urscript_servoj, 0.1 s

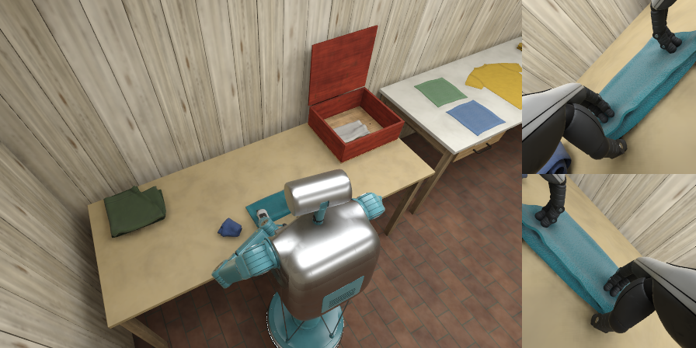R joints 26 38 -62 125 -7 -75 64, 403 -118 820, 16 2 -99, 98 13 16, 43, tips 14 17 124, 21 76 125, 4 76 125. L joints 28 28 -66 121 -11 -82 65, 400 66 819, 16 -2 -99, -98 11 -17, 42, tips 15 -18 124, 21 -75 125, 4 -75 125. Torso joints 320. Base. Camera -377 398 2299, 57 -25 -78, -44 -90 -4
servoj([0.4489, 0.6606, -1.0903, 2.1770, -0.1152, -1.3088, 1.1193]) # right
rq_move(140) # right
set_thumb([0.014, 0.017, 0.124]) # right
set_index([0.021, 0.076, 0.125]) # right
set_middle([0.004, 0.076, 0.125]) # right
servoj([0.4814, 0.4809, -1.1596, 2.1045, -0.1994, -1.4251, 1.1348]) # left
rq_move(143) # left
set_thumb([0.015, -0.018, 0.124]) # left
set_index([0.021, -0.075, 0.125]) # left
set_middle([0.004, -0.075, 0.125]) # left
set_torso([0.320])
set_base([0.000, 0.000, 0.0000])

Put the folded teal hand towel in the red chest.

servoj([0.4465, 0.6597, -1.0918, 2.1744, -0.1202, -1.3074, 1.1207]) # right
rq_move(142) # right
set_thumb([0.015, 0.018, 0.125]) # right
set_index([0.022, 0.076, 0.125]) # right
servoj([0.4795, 0.4816, -1.1612, 2.0995, -0.2015, -1.4208, 1.1363]) # left
rq_move(142) # left
set_index([0.021, -0.076, 0.125]) # left
set_middle([0.005, -0.076, 0.126]) # left
